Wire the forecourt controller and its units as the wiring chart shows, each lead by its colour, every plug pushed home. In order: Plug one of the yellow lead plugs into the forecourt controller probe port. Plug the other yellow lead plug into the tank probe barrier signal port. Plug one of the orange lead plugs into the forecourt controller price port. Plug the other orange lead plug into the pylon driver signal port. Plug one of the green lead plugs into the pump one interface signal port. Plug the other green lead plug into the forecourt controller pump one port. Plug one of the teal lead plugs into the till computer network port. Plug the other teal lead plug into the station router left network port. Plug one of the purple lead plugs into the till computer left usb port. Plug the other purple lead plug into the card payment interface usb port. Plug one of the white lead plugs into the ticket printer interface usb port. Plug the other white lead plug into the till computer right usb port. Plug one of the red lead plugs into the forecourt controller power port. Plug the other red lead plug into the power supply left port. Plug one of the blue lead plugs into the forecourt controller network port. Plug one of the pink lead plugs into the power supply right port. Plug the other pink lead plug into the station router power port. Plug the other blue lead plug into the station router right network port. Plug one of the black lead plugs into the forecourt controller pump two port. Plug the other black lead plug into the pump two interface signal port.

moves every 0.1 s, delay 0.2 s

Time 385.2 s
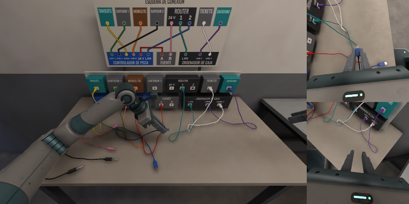C536 R635589341467582547582500557030e664558228 L508620358556582515526500403016e399605321 E500536

L459500539500456500500
L463503543500457500500
L469506547500457500500
L478510552500458501500
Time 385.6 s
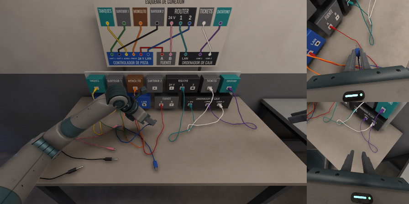C536 R635589341467582547582500557030e664558228 L494620371542582539569499428016e396606319 E500536

L487514557501459501500
L494520560501462501500
L496525561501465501500
L494525557501474501500
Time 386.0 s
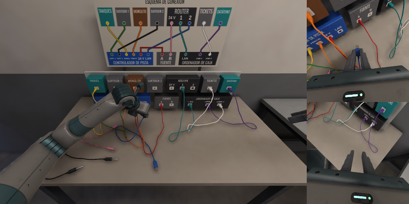C536 R635589341467582547582500557030e664558228 L487624389519582554595499469016e407607323 E500536

L492522551501483501500
L490515540501491500500
L491509529
L494504516
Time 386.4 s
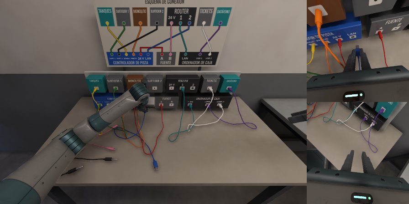C536 R635589341467582547582500557030e664558228 L485632408501582557600500498016e418607326 E500536

L497501507
hold
hold
hold
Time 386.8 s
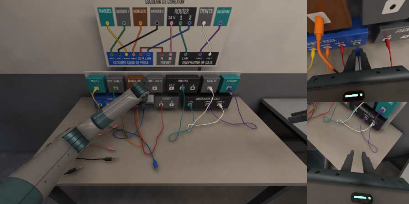C536 R635589341467582547582500557030e664558228 L483633414501582557600500500016e419606327 E500536

L499499500
L499499502
L499499505
L500499506
L500499506
L500500506
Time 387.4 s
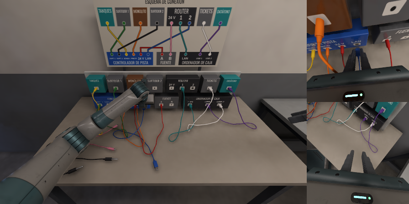C536 R635589341467582547582500557030e664558228 L483633415501582557600500499016e420605327 E500536

L499500506
L499500507
L499500508501500500500
L500500509
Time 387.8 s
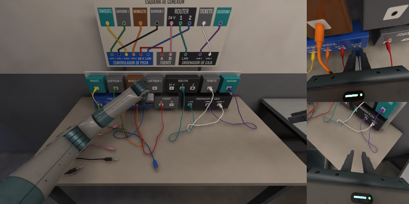C536 R635589341467582547582500557030e664558228 L483633417501582557600500499016e421604328 E500536

L500500510
L499500511
L499500510
L499500508
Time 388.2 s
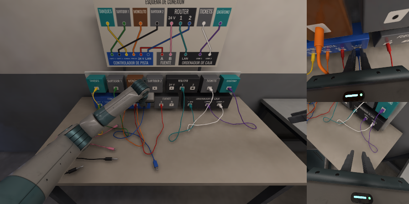C536 R635589341467582547582500557030e664558229 L483633419500583556600500500016e422604329 E500536

hold
hold
L499500504501500500500
L499500500500500500514
L499500499
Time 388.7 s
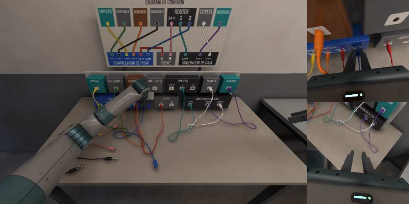C536 R635589341467582547582500557030e664558229 L483633420500583556600500499016e422603329 E500536

hold
hold
L499498497
L499490492
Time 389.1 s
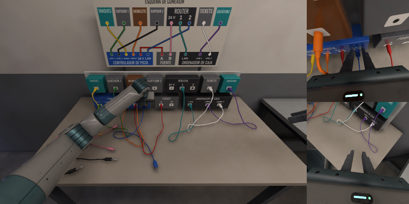C536 R635589341467582547582500557030e664558228 L483633419500583556600500499030e422603329 E500536

L499480486500501499500e491492501
L497465475499505499500
L494455465497510500500
L489450455495515500500
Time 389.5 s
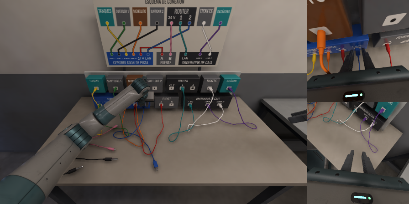C536 R635589341467582547582500557030e664558228 L483629416501583556600500499030e419602329 E500536

L483451449493518501500
L474457446492521502500e453476495
Re500503501 L466464445492524502500e438464491
L457475446491526503500e428462484
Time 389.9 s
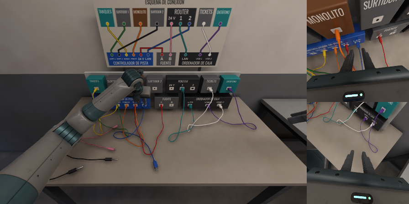C536 R635590341467582547582500557030e664558228 L480614402509586551598500482030e408596329 E500536

L449485449491526503500e430471477
L443496454491527504500
L439505461491527504500
L436515470491526505500
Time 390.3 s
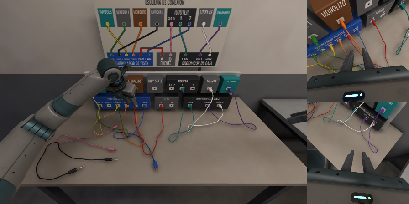C536 R635590341467582547582500557030e664559228 L468606387518589541591501458030e391588325 E500536

L435525479492525505500
L438536490493524505500
L445546499494523505500
L459550505496519505500
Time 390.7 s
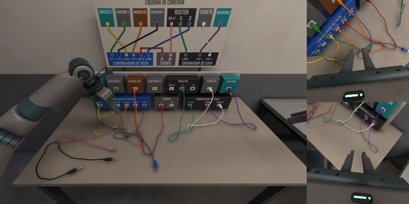C536 R635590341467582547582500557030e664559228 L445611376523594525572500431030e369587310 E500536

L473549507497514504500
L486540506499509503500
L493530503499506502500
L497517501
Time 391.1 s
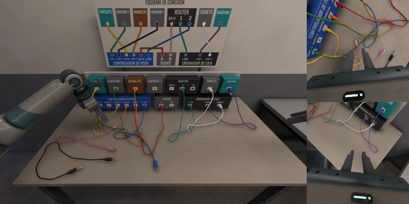C536 R635590341467582547582500557030e664559228 L432627378523596515555499417030e366591306 E500536

L499508500
hold
hold
L500500499
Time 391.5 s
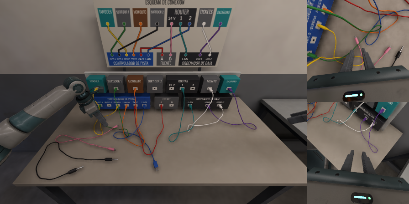C536 R635590341467582547582500557030e664559228 L430633379522597513552499415030e366592305 E500536

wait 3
L500500499
hold
hold
L504504498500493500483
L507508498501486500500
L509510498501483500500
